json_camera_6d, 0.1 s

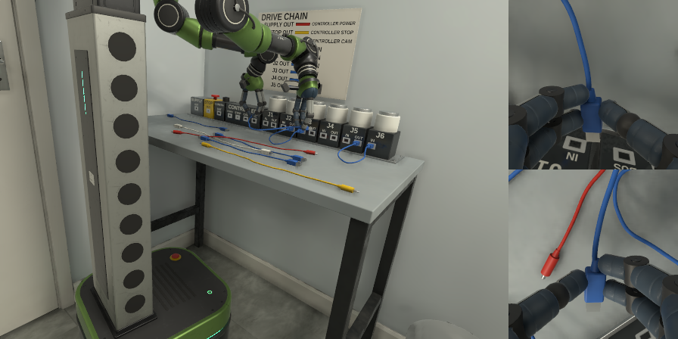R 158 -146 976, -9 94 32, -24 -33 91, 8, tips 0 -13 144, 12 12 145, -12 14 146. L -6 -215 1148, 3 95 32, -86 -15 49, 8, tips 0 12 144, 12 -12 146, -12 -14 147. Base. Camera 1062, 8 -94 -32
{"right": {"position": [0.158, -0.146, 0.976], "rotation": [-0.966, -0.001, -0.258, -0.243, -0.331, 0.912], "gripper": 0.008, "thumb": [0.000, -0.013, 0.144], "index": [0.012, 0.012, 0.145], "middle": [-0.012, 0.014, 0.146]}, "left": {"position": [-0.006, -0.215, 1.148], "rotation": [-0.515, 0.292, -0.806, -0.857, -0.145, 0.494], "gripper": 0.008, "thumb": [0.000, 0.012, 0.144], "index": [0.012, -0.012, 0.146], "middle": [-0.012, -0.014, 0.147]}, "base": [0.000, 0.000, 0.000]}

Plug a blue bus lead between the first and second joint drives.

{"right": {"position": [0.187, -0.135, 0.966], "rotation": [-0.918, 0.048, -0.393, -0.387, -0.323, 0.864], "gripper": 0.000, "thumb": [0.000, 0.000, 0.139], "index": [0.012, 0.003, 0.142], "middle": [-0.012, 0.001, 0.142]}, "left": {"position": [0.039, -0.192, 1.143], "rotation": [-0.704, 0.224, -0.674, -0.710, -0.200, 0.675], "gripper": 0.000, "thumb": [0.000, -0.003, 0.138], "index": [0.012, -0.002, 0.142], "middle": [-0.012, 0.001, 0.142]}, "base": [0.000, 0.000, 0.000]}
